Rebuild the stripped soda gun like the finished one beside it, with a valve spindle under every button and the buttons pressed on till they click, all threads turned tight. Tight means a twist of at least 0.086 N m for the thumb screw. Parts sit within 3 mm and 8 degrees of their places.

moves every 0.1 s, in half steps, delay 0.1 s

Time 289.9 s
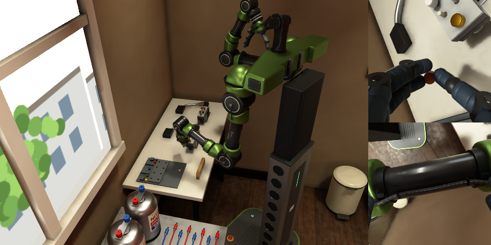C535 R594679677500600500429500571126t500425646i512574647m488574647e561704706 L480821657481569570540570441004t500513646i512494646m488489648e548790574

L533488549512466466500
L533490549508466465500
L533492549504464466500
L531494550500464467500
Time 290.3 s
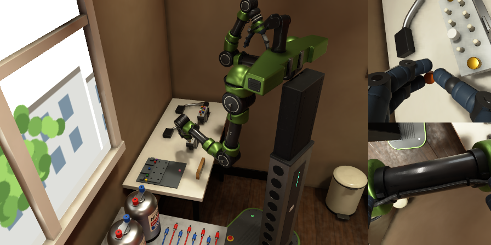C535 R594679677500600500429500571126t500425646i512574647m488574647e561704706 L484819664480568571560565454004t500513646i512494646m488489648e547789576

L531496548495464466500
L531496548494464467500
L531496548490464468500
L531498548488464470500
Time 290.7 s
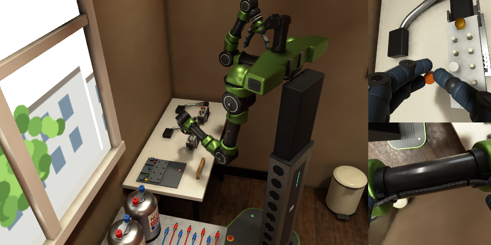C535 R594679677500600500429500571126t500425646i512574647m488574647e561704706 L489819673479572566580552469004t500513646i512494646m488489648e544789581

L531498548486464470500
L530500546485462473500
L527508543483462475500
L524516537482464478500
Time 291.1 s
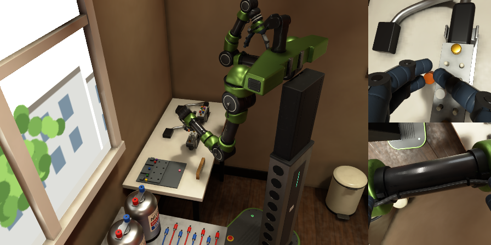C535 R594679677500600500429500571126t500425646i512574647m488574647e561704706 L494819682480581555593533486004t500513646i512494646m488489648e541787587

L517522527476472479500
L508520516471482483500
L504516507471492485500
L500510502477498489500
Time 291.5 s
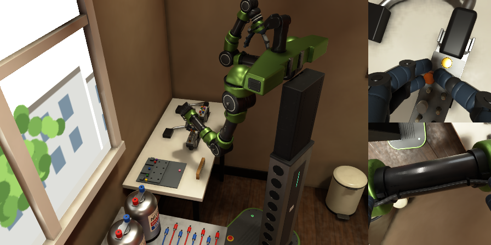C535 R595679677500600500429500571126t500425646i512574647m488574647e561704706 L497822687481588543598522499004t500513646i512494646m488489648e538785594

L502506500486500493500
hold
hold
L501498498
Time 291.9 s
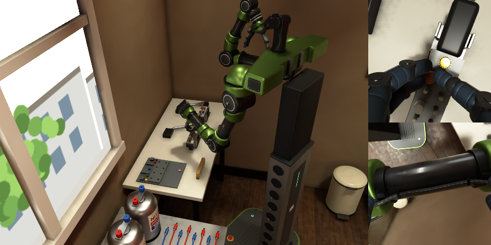C535 R594679677500600500429500571126t500425646i512574647m488574647e561704706 L497824687486594531599515499004t500513646i512494646m488489648e535783599

hold
hold
L500500498496500501500
L500500498492500502500
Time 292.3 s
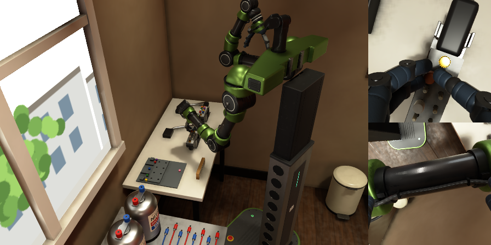C535 R595679677500600500429500571126t500425646i512574647m488574647e561704706 L497824687486594530599515499004t500513646i512494646m488489648e535783599

L500502498493500504500
L500506500
L501508498
L501508498
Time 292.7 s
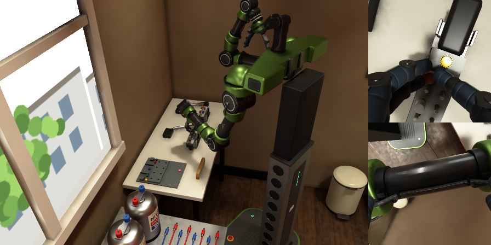C535 R595679677500600500429500571126t500425646i512574647m488574647e561704706 L497825687484595527599517498004t500513646i512494646m488489648e535782600

hold
hold
hold
Lt500498499m500505498
